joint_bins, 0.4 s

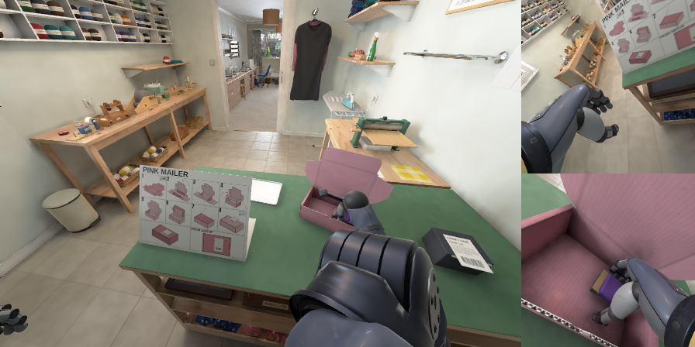R joints -30 22 60 113 17 -79 37, 187 -666 19, 1 -2 -100, 21 -98 2, 75, tips 16 -2 123, 21 88 125, 4 88 125, -13 88 121, -27 90 109. L joints 44 60 -41 125 61 -66 20, 496 190 181, 11 -8 -99, -82 56 -14, 33, tips 15 -23 125, 21 -71 125, 4 -71 125, -13 -71 121, -27 -74 109. Torso joints 736. Base. Head -48 36. Camera 109 -65 613, 54 -60 -59, -74 -67 0

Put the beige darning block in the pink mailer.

126 143 141 146 141 97 130 180 127 135 129 128 128 128 128 128 128 128 128 128 128 128 128 127 128 128 128 127 129 128 89 128 128 128 128 128 128 128 128 128 128 128 128 128 128 128 129 128 128 128 128 128
